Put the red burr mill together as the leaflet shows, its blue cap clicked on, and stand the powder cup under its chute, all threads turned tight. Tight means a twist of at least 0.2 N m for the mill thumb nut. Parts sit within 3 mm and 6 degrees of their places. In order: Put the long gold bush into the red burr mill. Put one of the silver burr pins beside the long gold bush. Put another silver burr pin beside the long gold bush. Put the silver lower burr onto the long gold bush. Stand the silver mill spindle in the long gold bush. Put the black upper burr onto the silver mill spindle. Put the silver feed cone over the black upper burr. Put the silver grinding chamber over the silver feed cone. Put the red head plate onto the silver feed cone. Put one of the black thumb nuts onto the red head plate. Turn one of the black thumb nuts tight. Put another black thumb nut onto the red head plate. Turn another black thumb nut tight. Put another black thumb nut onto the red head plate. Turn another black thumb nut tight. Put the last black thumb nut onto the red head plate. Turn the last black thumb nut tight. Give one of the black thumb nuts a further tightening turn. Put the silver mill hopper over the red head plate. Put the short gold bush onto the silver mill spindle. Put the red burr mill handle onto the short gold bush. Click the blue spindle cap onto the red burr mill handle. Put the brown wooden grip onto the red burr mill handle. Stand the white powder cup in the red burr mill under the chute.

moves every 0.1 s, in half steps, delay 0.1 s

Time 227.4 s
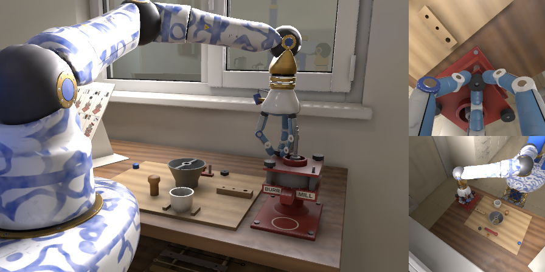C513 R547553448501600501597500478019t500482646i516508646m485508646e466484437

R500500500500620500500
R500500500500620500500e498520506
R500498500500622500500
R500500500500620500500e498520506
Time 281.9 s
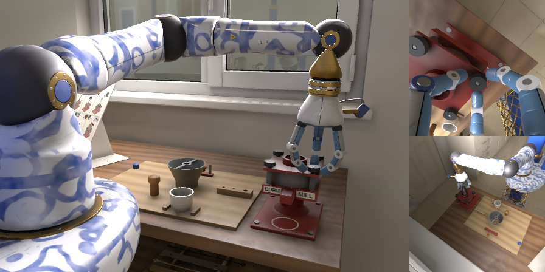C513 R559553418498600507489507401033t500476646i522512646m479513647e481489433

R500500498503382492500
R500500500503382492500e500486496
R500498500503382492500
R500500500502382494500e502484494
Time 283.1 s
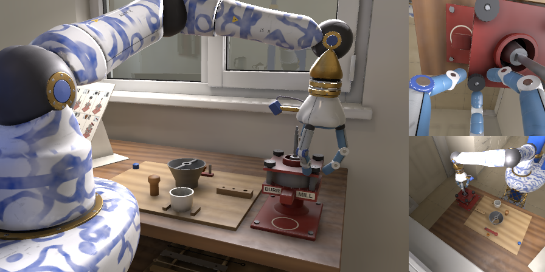C513 R559553418498600507556496583034t500475646i522512646m479513647e481476428

R500500500503382492500e501478488
R500498500503382492500
R500498500501380492500e503476484
R498498500499382492500
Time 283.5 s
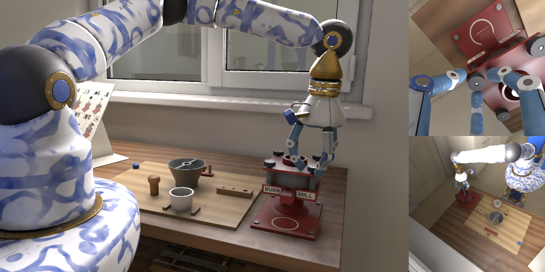C513 R559553418498600507470493595034t500475646i522512646m478513647e482470424

R498500502495392492500t500502500i498499500m503498500e495482490
R500500502493430492500t500504500i496498500m505497500
R500502502492474495500t500504500
Rt500504500i496498500m505497500
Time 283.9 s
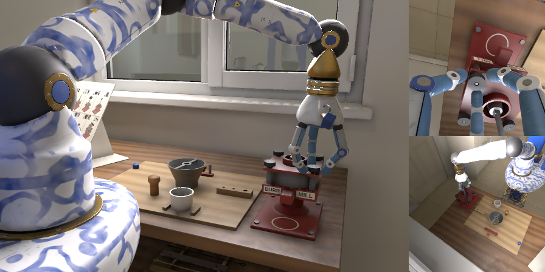C513 R559553418500600503419499559028t500478646i520511647m481511647e481468423

Rt500504500i496498500
Rt500502500i497498499m504498499
Rt500507497i490494495m510494495
R500502500498508500500t500513493i483490490m517490489
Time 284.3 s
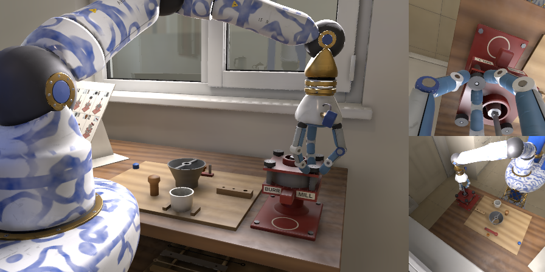C513 R559553418501600501419500558021t500481646i516509646m485508646e481468424

R500500500498542500500t500520489i476486484m524486483e497514512
R500500500500580500500t500520489i475486483m525486483
R500500498500598500500e495524516
R500498498500602500500
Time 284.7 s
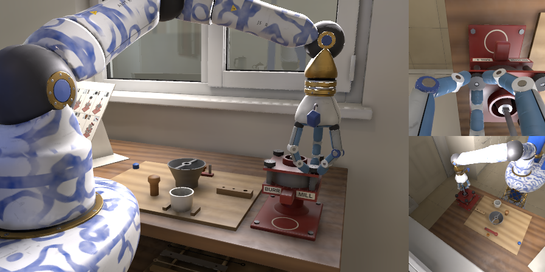C513 R559554418501600500456500590018t500482645i515508645m487508645e480472427

R500498500500600500500m524485483e497526516
R498500498500600500500
R498500500500602500500e497526514
R498498500500600500500
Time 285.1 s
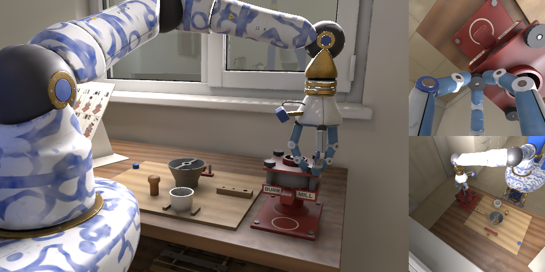C513 R559554418501600500530500595018t500482645i515508645m486508645e479477430

R498498500500600500500e499524510
R498500500500602500500
R498500500500600500500e499522510
R498498500502598500500
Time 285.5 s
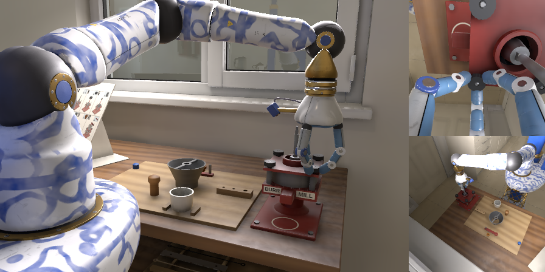C513 R559554418501600500587500550018t500482645i515509645m486508645e479482432

R498500502502600500500e499520508
R498500502500602500500
R498500502500600500500e499522508
R498500502500600500500i474488484m521480483
